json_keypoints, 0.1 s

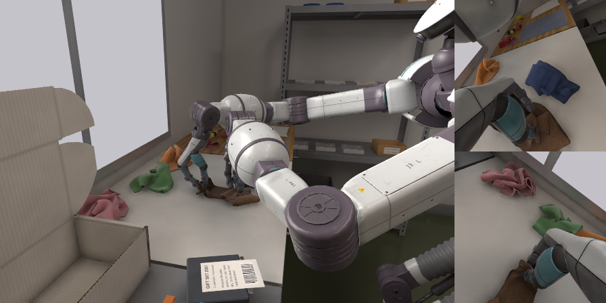R 841 -16 837, -43 0 -91, 91 0 -43, 2, tips 22 45 154, 29 66 155, 6 67 155. L 707 -22 840, -10 17 -98, -50 84 20, 30, tips 21 -33 153, 30 -83 155, 6 -83 154. Base. Camera 538 893 1273, 21 -93 -31, -97 -23 1
{"right": {"points": [891.7, -15.9, 945.6, 830.8, -15.7, 841.6, 850.5, -15.7, 832.4], "thumb": [21.6, 44.5, 153.5], "index": [28.8, 66.1, 154.9], "middle": [5.6, 67.1, 154.8]}, "left": {"points": [719.4, -41.8, 957.7, 694.7, -0.5, 845.0, 719.7, -42.7, 835.1], "thumb": [21.1, -33.0, 152.8], "index": [29.7, -83.3, 154.7], "middle": [5.7, -83.4, 154.5]}, "base": [0.0, 0.0, 0.000]}

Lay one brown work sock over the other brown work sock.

{"right": {"points": [891.6, -15.9, 945.8, 831.5, -15.8, 841.5, 849.6, -15.7, 833.0], "thumb": [24.8, 74.4, 141.7], "index": [28.9, 47.4, 146.2], "middle": [6.3, 57.4, 150.1]}, "left": {"points": [718.9, -41.3, 975.8, 693.4, 1.3, 863.4, 719.9, -43.4, 853.0], "thumb": [21.1, -31.8, 152.8], "index": [29.7, -84.8, 154.7], "middle": [5.7, -84.4, 154.5]}, "base": [0.1, 0.0, 0.000]}
